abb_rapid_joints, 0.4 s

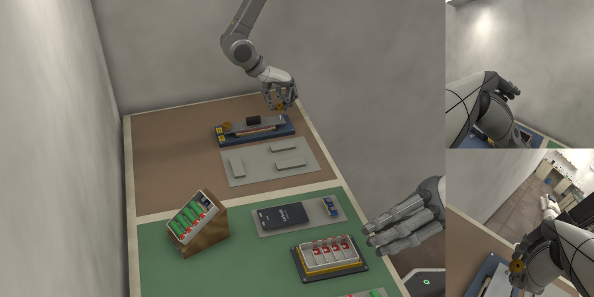R joints -11 91 -42 84 -69 73 12, 186 -601 81, 1 0 -100, -84 54 -1, 19, tips 15 31 134, 26 67 135, 6 66 135, -11 47 60. L joints 18 25 -38 126 -15 -59 90, 610 68 340, 53 -61 -59, -85 -35 -40, 104, tips 9 10 133, 25 -112 135, 7 -113 135, -11 -113 131. Torso joints 915. Base. Camera 1149 425 944, -48 -66 -58, -76 64 -10
T_ROB_R: MoveAbsJ [-11.3,91.0,-41.8,84.5,-69.1,73.3,12.0], vmax, fine, tool0;
T_ROB_R: g_MoveTo 19.0;
T_ROB_R: Set_thumb [15.4,31.1,133.7];
T_ROB_R: Set_index [25.8,66.7,135.3];
T_ROB_R: Set_middle [6.3,66.0,135.0];
T_ROB_R: Set_ring [-10.6,46.7,60.4];
T_ROB_L: MoveAbsJ [17.7,25.0,-38.2,126.4,-15.1,-58.9,89.9], vmax, fine, tool0;
T_ROB_L: g_MoveTo 103.7;
T_ROB_L: Set_thumb [8.8,9.9,133.1];
T_ROB_L: Set_index [24.9,-112.5,134.8];
T_ROB_L: Set_middle [6.5,-112.5,135.3];
T_ROB_L: Set_ring [-11.3,-113.2,131.3];
Set_torso [915.1];
Set_base [0.0,0.0,0.0];

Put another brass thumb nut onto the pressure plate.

T_ROB_R: MoveAbsJ [-10.0,88.9,-42.8,82.9,-71.2,73.9,11.6], vmax, fine, tool0;
T_ROB_R: g_MoveTo 3.9;
T_ROB_R: Set_thumb [15.4,46.3,129.6];
T_ROB_R: Set_index [24.2,58.1,132.8];
T_ROB_R: Set_middle [6.7,59.9,132.4];
T_ROB_R: Set_ring [-10.6,46.2,60.3];
T_ROB_L: MoveAbsJ [17.6,25.1,-38.1,126.4,-15.1,-58.9,89.9], vmax, fine, tool0;
Set_base [0.0,0.2,0.0];
